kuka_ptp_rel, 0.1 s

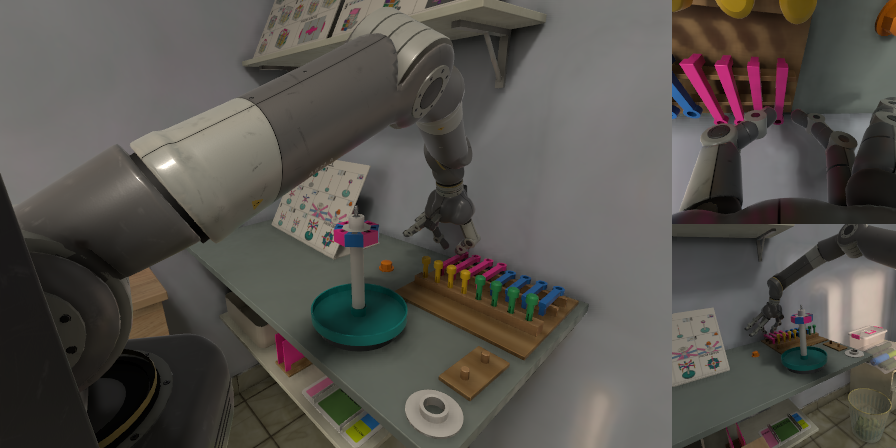R joints 64 62 35 63 -51 50 -75, 628 -577 82, 30 -23 -93, 80 58 11, 19, tips 0 -22 176, 30 122 159, 0 20 178, -30 125 157. Torso joints 696. Base. Camera -177 -198 444, 94 -9 -33, -11 -99 -4

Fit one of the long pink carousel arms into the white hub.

GRIP(19.5)
